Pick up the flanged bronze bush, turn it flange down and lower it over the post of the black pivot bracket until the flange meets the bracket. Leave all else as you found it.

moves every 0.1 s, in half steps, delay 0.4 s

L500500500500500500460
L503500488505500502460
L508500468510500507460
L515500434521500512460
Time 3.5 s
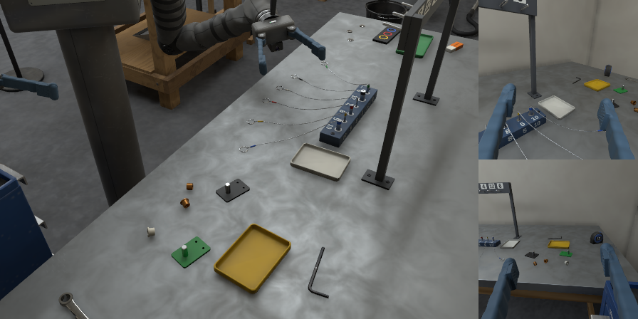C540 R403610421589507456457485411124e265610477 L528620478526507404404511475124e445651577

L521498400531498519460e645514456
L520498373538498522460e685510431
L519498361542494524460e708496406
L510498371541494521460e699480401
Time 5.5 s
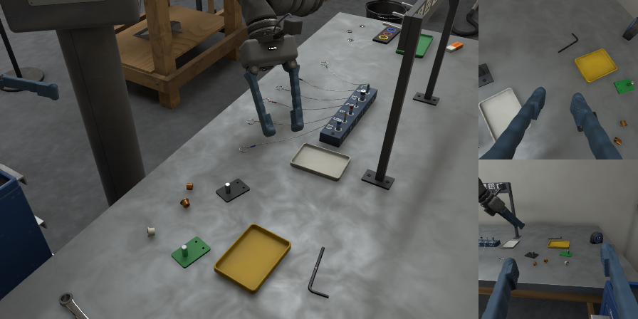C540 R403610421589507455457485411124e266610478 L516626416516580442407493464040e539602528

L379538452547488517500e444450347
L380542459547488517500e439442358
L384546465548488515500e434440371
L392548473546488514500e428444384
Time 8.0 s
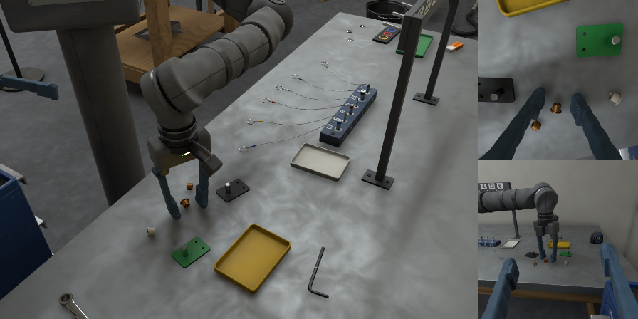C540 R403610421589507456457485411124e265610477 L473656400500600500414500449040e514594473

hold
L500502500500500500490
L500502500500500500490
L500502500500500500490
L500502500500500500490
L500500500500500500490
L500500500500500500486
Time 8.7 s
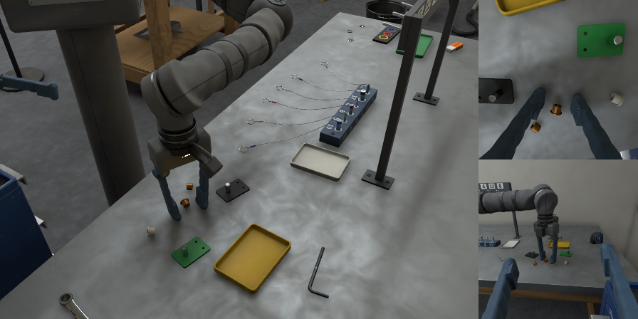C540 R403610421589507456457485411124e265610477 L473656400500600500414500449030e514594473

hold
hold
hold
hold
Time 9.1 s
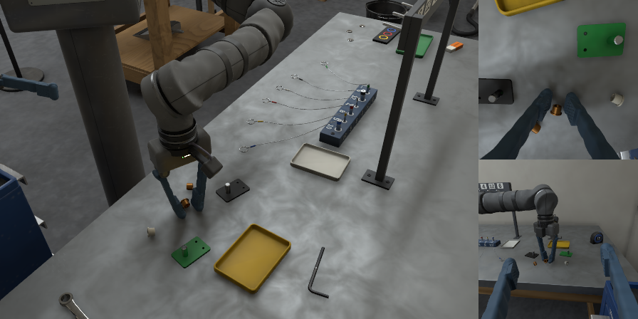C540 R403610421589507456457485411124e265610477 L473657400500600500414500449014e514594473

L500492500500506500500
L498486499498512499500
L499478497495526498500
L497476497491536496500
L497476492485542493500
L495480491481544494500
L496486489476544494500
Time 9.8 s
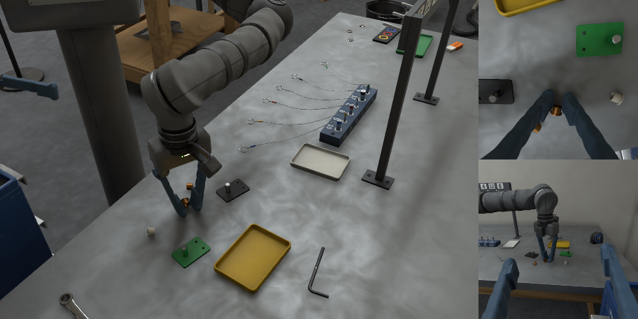C540 R403610421589507456457485411124e265610477 L473655400500600499411500454014e514593473

L495488487472544494500
L495490487469542495500
L495492487466538498500
L495492487463536499500
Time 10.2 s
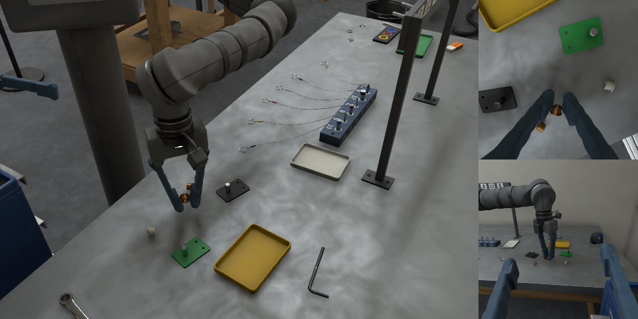C540 R403610421589507456457485411124e265610477 L472652399502600491404500473014e517591475

L495492487462534500500
L494492489460532501500
L496492489458532505500
L496496489457530507500
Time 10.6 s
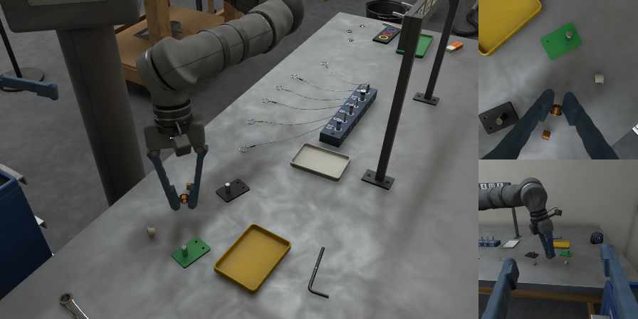C540 R403610421589507456457485411124e265610477 L471650397501596472400500497014e522593481

L497498492456528509500
L496502494456526511500
L498506495455524512500
L500508496455522512500
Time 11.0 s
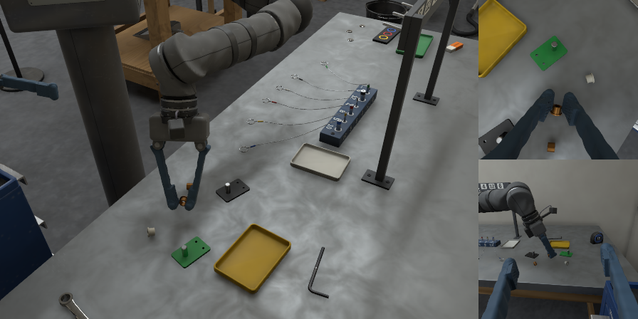C540 R403610421589507456457485411124e265610477 L471649395493588453401500515014e528597491

L499508497454520514500
L498506499451518515500
L499506502452516518500
L498504504458514516500
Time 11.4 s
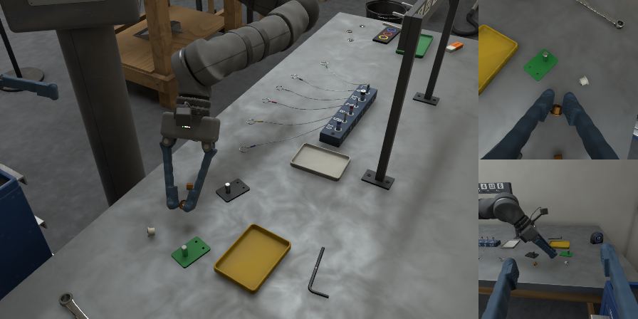C540 R403610421589507456457485411124e265610477 L470650393481574435404500528014e532602503

L498504504465510515500e495544559
L499504502476506509500e490542542
L501508503e489536528
L503508503
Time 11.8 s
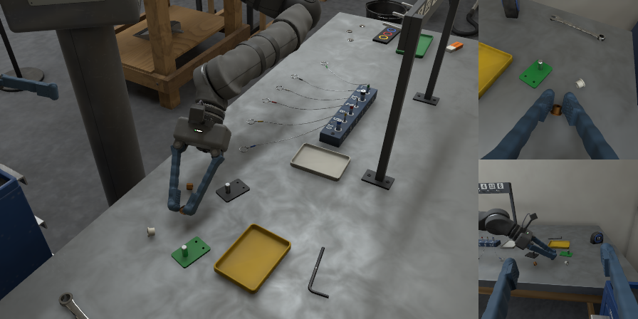C540 R403610421589507456457485411124e265610477 L470651393469554422407500536014e534607515

L503508508497500501500
L504506511
L504506511
L505506509
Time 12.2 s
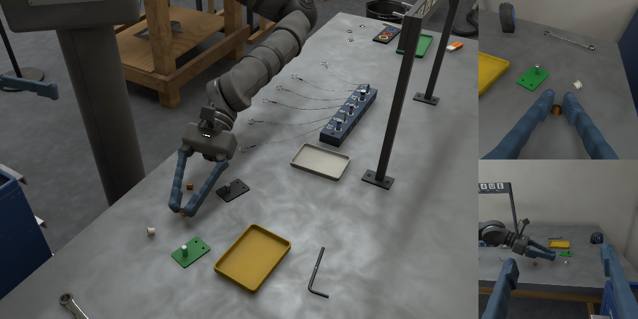C540 R403610421589507456457485411124e265610477 L470652394465545418408500539014e533612520

L502506505
hold
hold
hold
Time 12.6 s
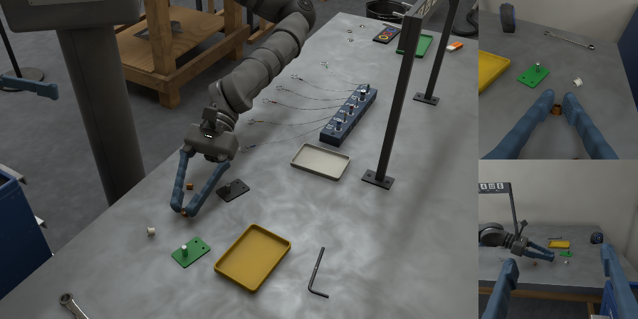C540 R403610421589507456457485411124e265610477 L471653395465544417408500539014e533612522

L500502500500500500510
hold
hold
hold
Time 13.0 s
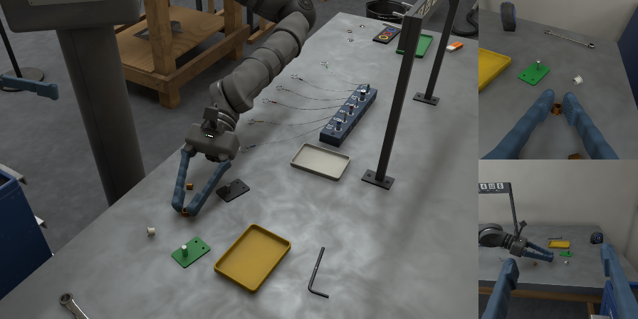C540 R403610421589507456457485411124e265610477 L471653396465544417408500539014e533612522

hold
hold
L499500497506500496500
L499500497522500490500
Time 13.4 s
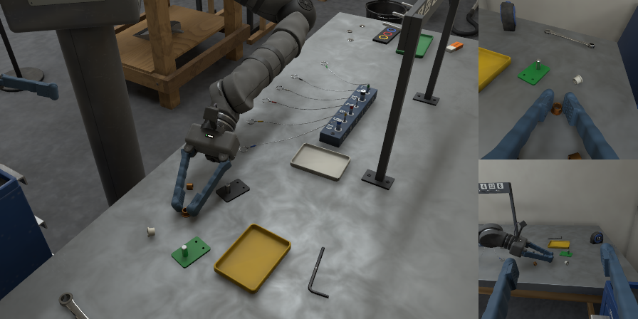C540 R403610421589507456457485411124e265610478 L471653396465544417408500539024e533613522

L499502497533500484500
L499502497543500482500
L500504500538500484500
L499502502527500488500
hold
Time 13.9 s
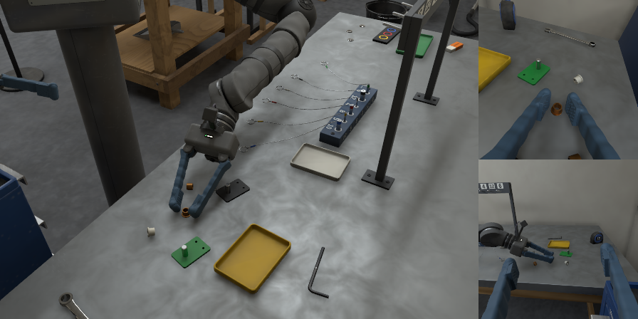C540 R403610421589507456457485411124e265610477 L471653395467552421408500539024e534610519

hold
L500500500
hold
hold
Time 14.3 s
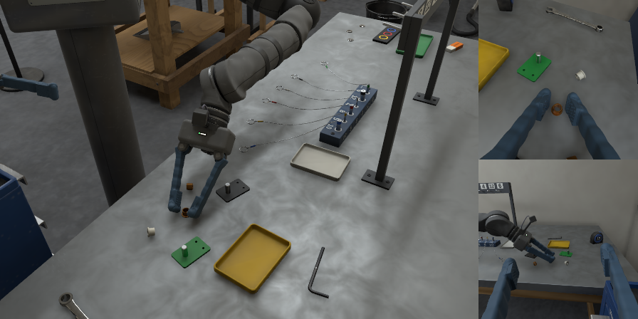C540 R403610421589507456457485411124e265610477 L471654395471566431408500539024e534605511

L500500500500500500476
hold
hold
hold
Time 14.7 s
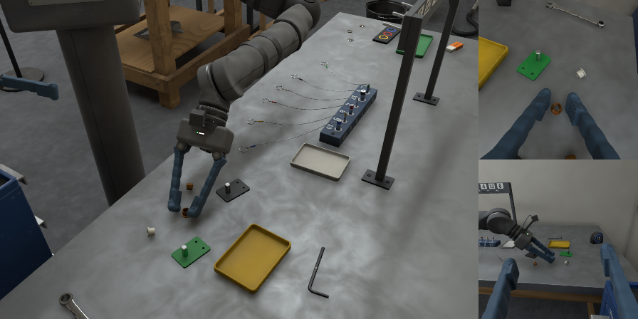C540 R403610421589507456457485411124e265610477 L471654395472567431408500539024e534605511

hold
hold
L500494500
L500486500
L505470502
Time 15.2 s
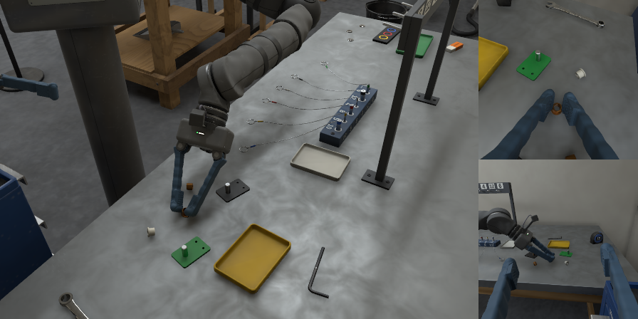C540 R403610421589507456457485411124e265610477 L471654395472567431408500539013e534605511

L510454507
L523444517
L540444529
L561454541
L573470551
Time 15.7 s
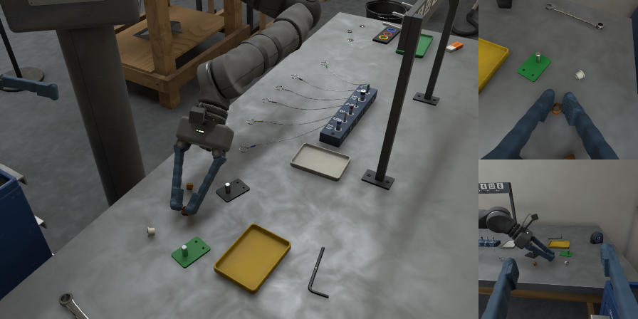C540 R403610421589507456457485411124e265610477 L472650396472567431408500538013e535603511

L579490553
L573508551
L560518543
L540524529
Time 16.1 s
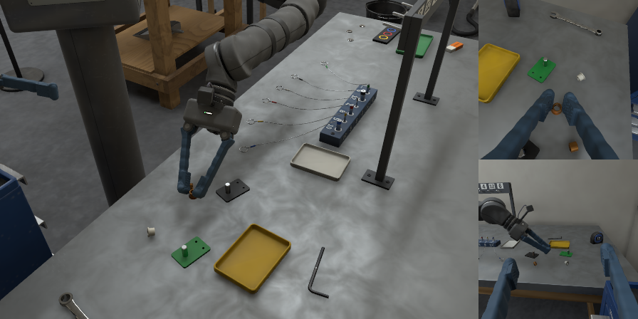C540 R403610421589507456457485411124e265610477 L478643400472567431408501538013e540596518

L523522517
hold
hold
hold
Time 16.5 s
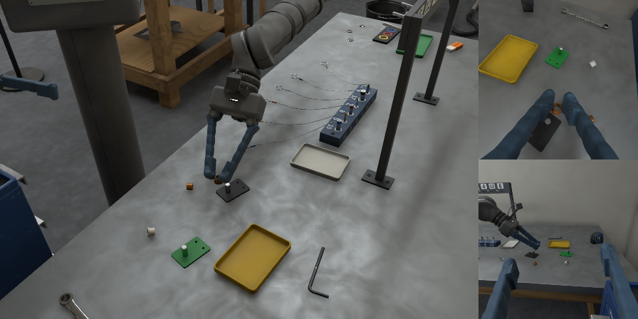C540 R403610421589507456457485411124e265610477 L488644408472567431408500539013e543589528

hold
L501504498
L501506498
L499508497
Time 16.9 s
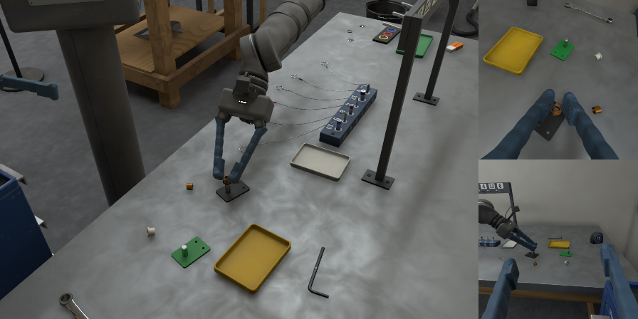C540 R403610421589507456457485411124e265610477 L490646409472567431408500539013e543589529

L498508499
L500510500
L500510500
L500512500
L500516500
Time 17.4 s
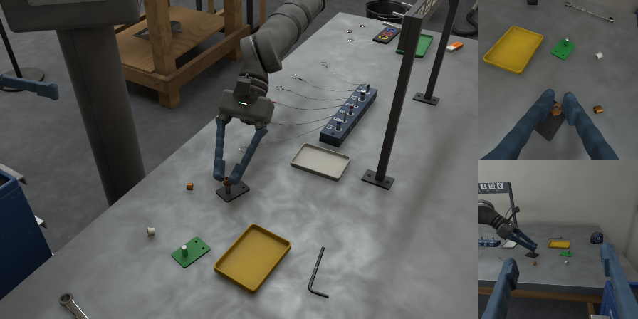C540 R403610421589507456457485411124e265610477 L491647409472567431408500539013e543589529

L500518500e499500497
L500518500
L500516500
L500516500
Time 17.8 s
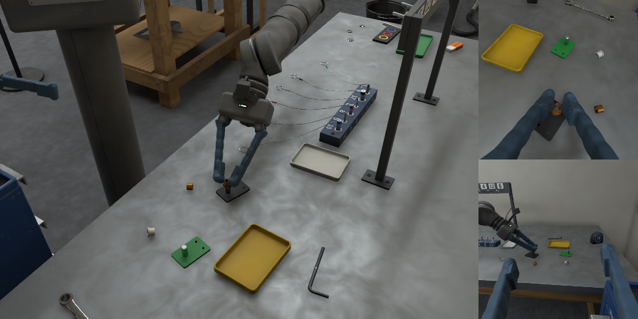C540 R403610421589507456457485411124e265610477 L490649409472567431408500539013e543590528

L500514500
L500512500
L500508500
hold
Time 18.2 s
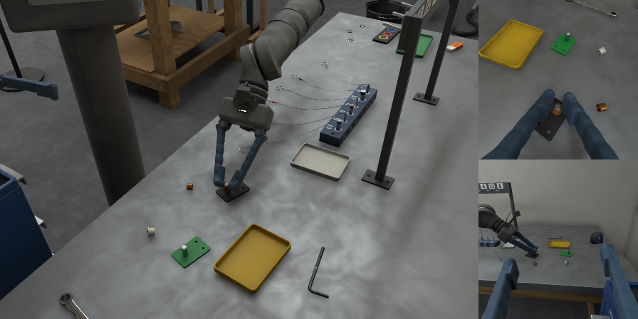C540 R403610421589507456457485411124e265610477 L490652409472567431408500539013e543590528

hold
L500502500500500500511
L500500500
hold
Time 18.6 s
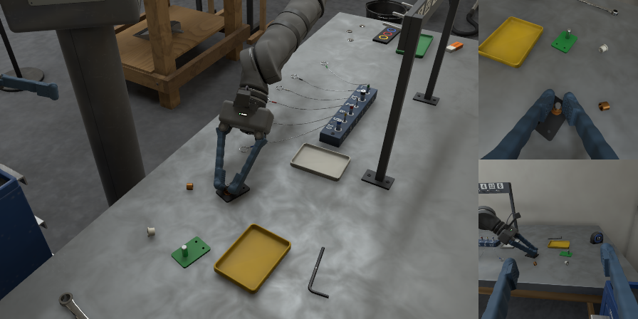C540 R403610421589507456457485411124e265610477 L490653409472567431408500539013e543591528

hold
hold
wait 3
L499488502500500500531
L501476503
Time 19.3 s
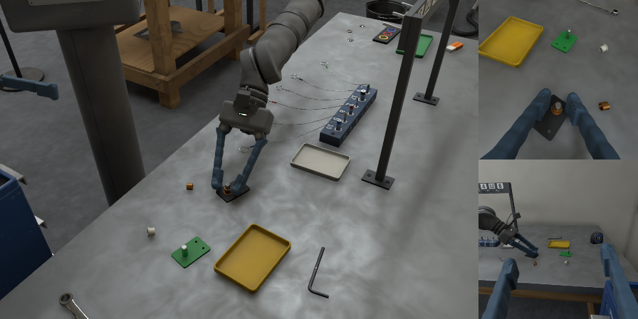C540 R403610421589507456457485411124e265610477 L491653409472567431408500539024e543591528

L502458505
L506448511
L510438522
L515436535
L523440555
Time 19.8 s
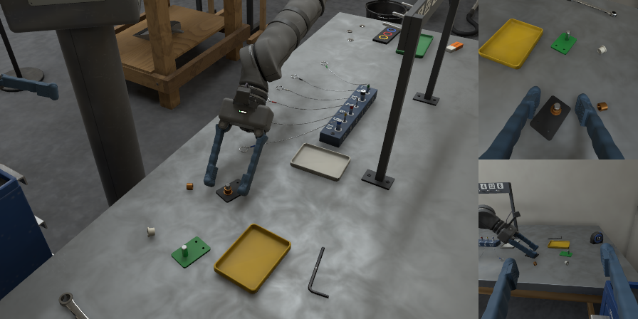C540 R403610421589507456457485411124e265610477 L491649409472567431408500538055e543590528

L530446573
L533456581
L532466578
L523480556
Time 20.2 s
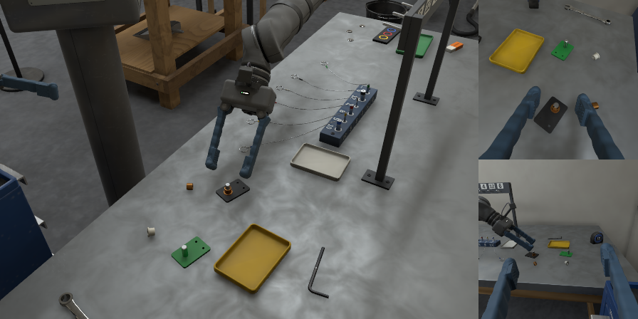C540 R403610421589507456457485411124e265610477 L493639415472567431408501538055e545582534

hold
hold
hold
hold
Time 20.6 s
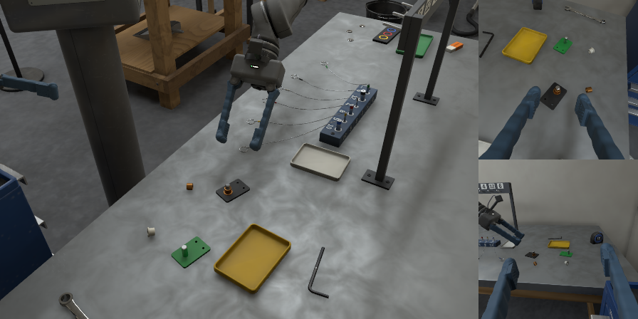C540 R403610421589507456457485411124e265610477 L498634426472567431408501538055e546568545

hold
hold
hold
hold
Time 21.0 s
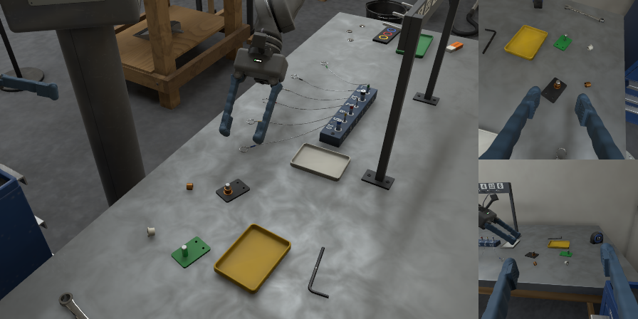C540 R403610421589507456457485411124e265610477 L498634427472567431408501538055e546566547

hold
hold
hold
hold
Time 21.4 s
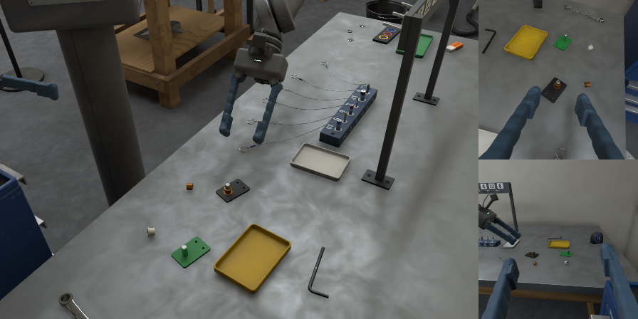C540 R403610421589507456457485411124e265610477 L498634427472567431408500539055e546566547

hold
hold
hold
hold
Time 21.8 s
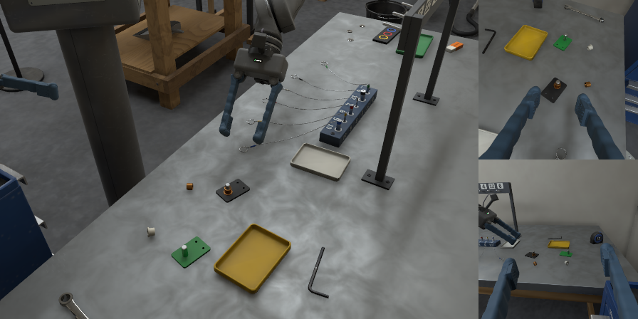C540 R403610421589507456457485411124e265610477 L498634427472567431408500539055e546566547

done
